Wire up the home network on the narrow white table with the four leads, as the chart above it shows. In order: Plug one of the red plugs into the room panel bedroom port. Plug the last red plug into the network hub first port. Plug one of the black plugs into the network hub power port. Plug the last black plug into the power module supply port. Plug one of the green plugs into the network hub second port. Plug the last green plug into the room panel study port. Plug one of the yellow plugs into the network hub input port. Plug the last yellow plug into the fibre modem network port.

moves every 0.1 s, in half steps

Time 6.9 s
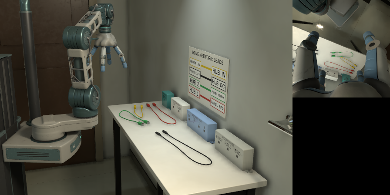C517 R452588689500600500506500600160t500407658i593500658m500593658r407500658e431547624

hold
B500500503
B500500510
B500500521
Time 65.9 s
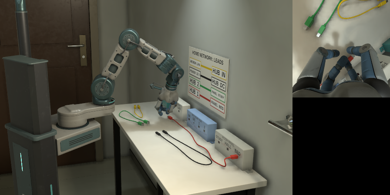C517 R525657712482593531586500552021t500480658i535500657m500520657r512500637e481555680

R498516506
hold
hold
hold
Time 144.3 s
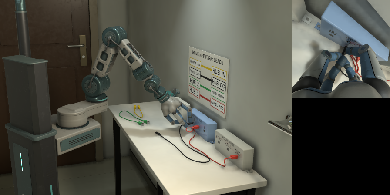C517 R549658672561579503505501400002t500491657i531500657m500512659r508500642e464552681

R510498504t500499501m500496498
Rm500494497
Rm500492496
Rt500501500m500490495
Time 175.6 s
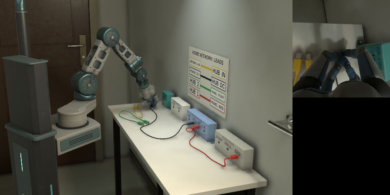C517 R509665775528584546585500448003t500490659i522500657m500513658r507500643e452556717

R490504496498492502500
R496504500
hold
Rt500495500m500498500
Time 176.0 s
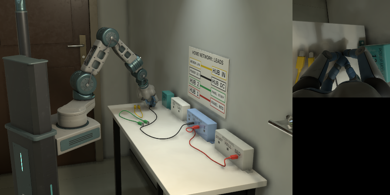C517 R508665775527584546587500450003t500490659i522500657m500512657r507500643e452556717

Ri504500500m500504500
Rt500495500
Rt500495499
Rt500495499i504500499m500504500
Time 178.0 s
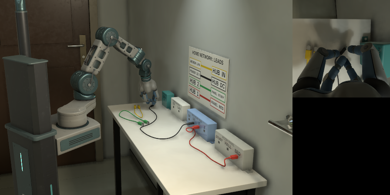C517 R507660772515596525586500450017t500481658i539500657m500517658r507500643e450556719

R500494484468500518500
R500494486470500518500
R498496488476500514500
R498496490482500510500
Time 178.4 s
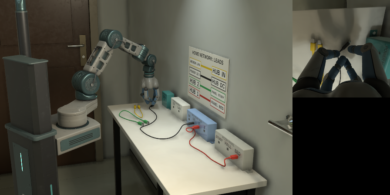C517 R507659768504600506586500450017t500482657i539500657m500517658r507500643e455559724

R498498496490500506500
hold
R500500500
hold
Ri508500500
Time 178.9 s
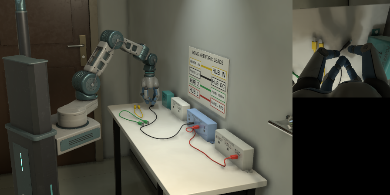C517 R507659768502600503586500450017t500482657i539500657m500517658r507500643e456561725

hold
hold
hold
hold
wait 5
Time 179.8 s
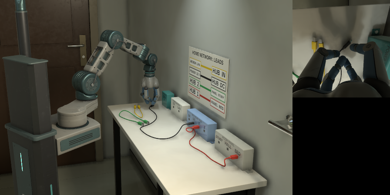C517 R507659768502600503586500450017t500482657i547500658m500517658r507500643e456561725

R498504510500496500500
R498508520500494500500
R498514518500494500500
R500518508
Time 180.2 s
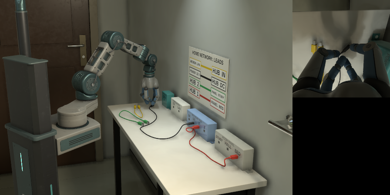C517 R506661771502600503588500453017t500482657i547500658m500517658r507500643e457562727

R500518502
R502514500
R502510502
R502508502
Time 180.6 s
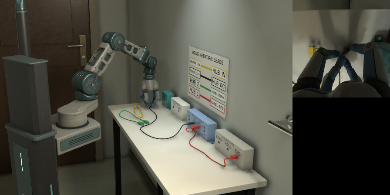C517 R506664771502600503588500453017t500482657i547500658m500517658r507500643e458563728

R500506504
R500504502i501500500
hold
R500502500
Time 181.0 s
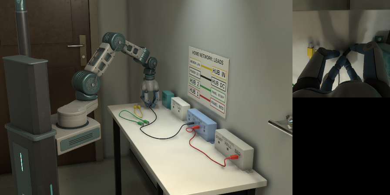C517 R507665772502600503588500453017t500482657i548500657m500517658r507500643e458564728

hold
Ri499500501
Ri498500501
Rt500509500m500492500
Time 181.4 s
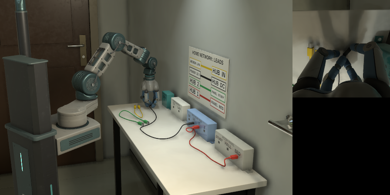C517 R507665772502600503588500453017t500482657i548500658m500517658r507500643e458564728

Ri498500500
Ri498500499
Ri497500499
Rt500503499i497500498m500496499
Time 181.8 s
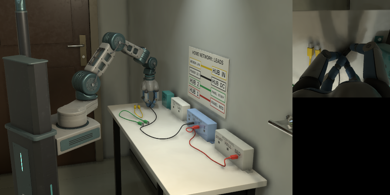C517 R506665772502600503588500453003t500489658i548500658m500511658r507500643e458564728

Rt500504499m500495498
Rt500506498m500493497
Rt500506498m500492496
Rt500507497i497500500m500491495
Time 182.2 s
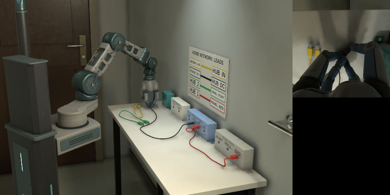C517 R506665772502600503588500453002t500490658i547500657m500511658r507500643e458564728

Rt500507496i497500501m500489494
hold
hold
R500502498508500496500
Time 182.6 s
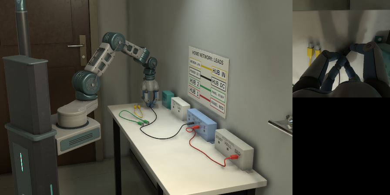C517 R507665772502600503588500453001t500490658i547500658m500511658r507500643e458564728

R500500498514500492500
R498498496522500488500
R496494496526498486500t500500499i501500499m500499499
R498484496522500488500m500498498
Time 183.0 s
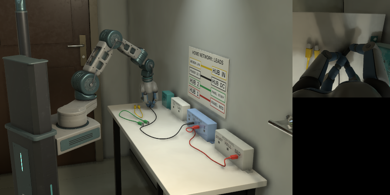C517 R506664772510598518588500453002t500490658i546500658m500511658r507500643e454559723

R498474498516500492500t500501499i503500499m500497498
R500474498510500496500t500503498i501500500m500495497
R500478498506500498500t500504499m500493498
R500488500t500505499m500492497
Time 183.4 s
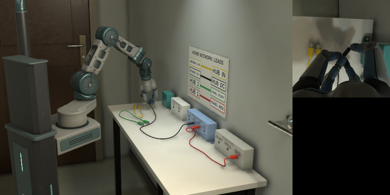C517 R506659771514595527588500453002t500489657i548500657m500511658r507500643e450555718

hold
R500498500
hold
Rt500501499i489500501m500498499
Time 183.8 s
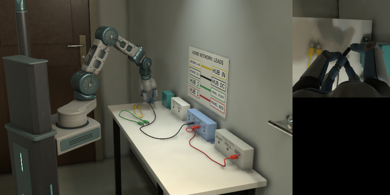C517 R506659771514595527588500453002t500490658i548500657m500511658r507500643e450555718

Rt500501498i486500501m500497498
Rt500502497i486500500m500495496
Rt500503496i489500499m500494495
Rt500504497m500493495
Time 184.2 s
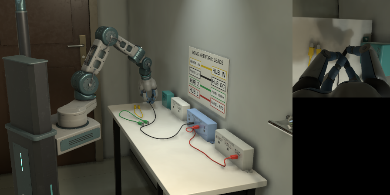C517 R506659771514595527588500453002t500489657i534500658m500511657r508500643e450555718

Rt500506498m500492496
Rt500507500i495500500m500491497
hold
hold
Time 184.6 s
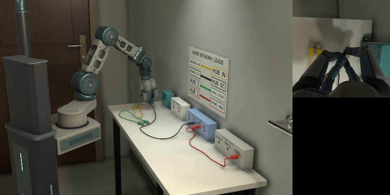C517 R506659771514595527588500453001t500490658i529500657m500511658r508500643e450555718

hold
hold
R500500500502504498500
R502500500504508496500
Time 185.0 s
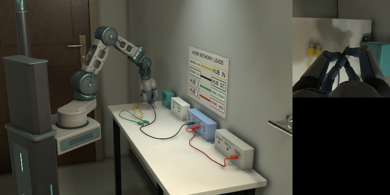C517 R506659772515595528587500451001t500491659i528500658m500511659r508500643e450555718

R502498500506516496500
R502498498508522494500
R502498498510528492500
R502498498512532490500
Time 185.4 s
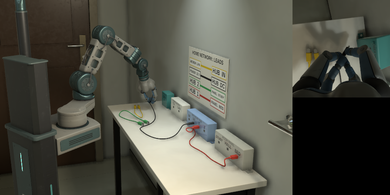C517 R507658771525592530577500437001t500491659i528500658m500511659r508500643e446554717

R504498498512532488500
R502498500510532488500
R502496502510532488500
R502498502510532488500
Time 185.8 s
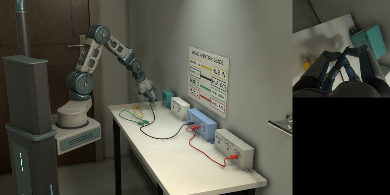C517 R508657772540587530560500420001t500491659i528500658m500511659r508500643e440553718

R504498500508534486500
R504498500506534486500
R506498502506530486500
R508500504506526488500
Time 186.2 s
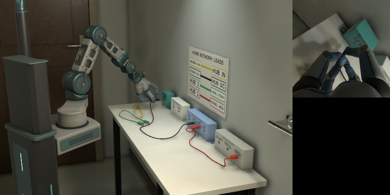C517 R510657772555580523539500408001t500491659i528500658m500511659r508500643e435554723

R512504504504522490500
R514506506502514492500
R514504504500508496500
R512502504
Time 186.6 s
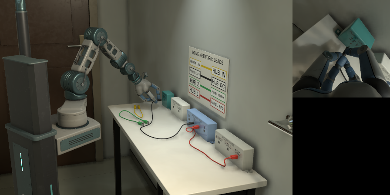C517 R513658772560578519530500405001t500491659i528500658m500511659r508500643e435557727

R506502502
R502502500
hold
hold
R502500502500504500500
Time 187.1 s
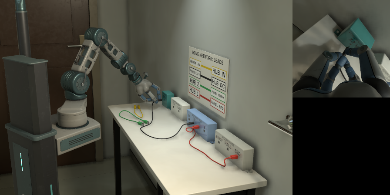C517 R514658773560578519530500405001t500491659i528500658m500511659r508500643e435557727

R506500506500510500500
R506500508
R508500504500504500500
R510500502
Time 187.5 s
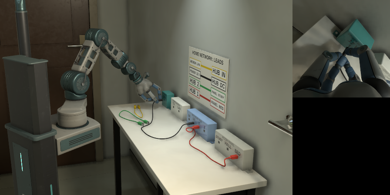C517 R515658774561578516525500403001t500491659i528500658m500511659r508500643e436559729

R510500502
R510500502
R510498502t500500498i504500500m500497498
R510500502t500499496i507500500m500496497
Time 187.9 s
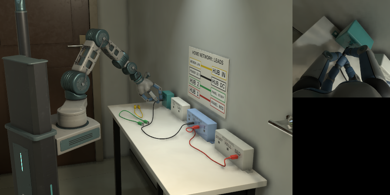C517 R516658774561578515525500403002t500490659i528500657m500511658r508500643e437559730

Rt500499495i509500500m500494496
Rt500501496i504500500m500493496
R502498502t500503498i499500500m500493496
Rt500506501i496500500r497500503
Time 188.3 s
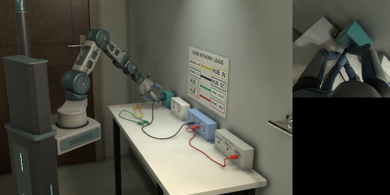C517 R517658774561578515525500403002t500488655i535500657m500509657r509500642e437559730

hold
Rt500507500i497500500r498500502
Rt500510497m500490494r497500502
Rt500513495m500486492r496500503
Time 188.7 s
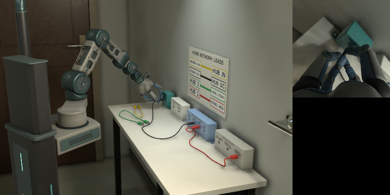C517 R517658774561578516525500403001t500491658i531500657m500510657r508500642e437559730

Rt500515492m500481489r494500504
Rt500516490m500479487r493500505
Rt500517487i499500500m500478486r494500505
hold
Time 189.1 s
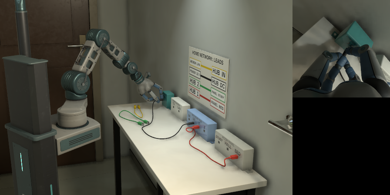C517 R517658774561578516525500403000t500492657i531500658m500510657r509500641e437559730

Rt500502497m500492496r497500503
Rt500503497m500488494r495500506
Rt500504497i498500500m500485491r492500508
Rt500507496m500481488r490500509
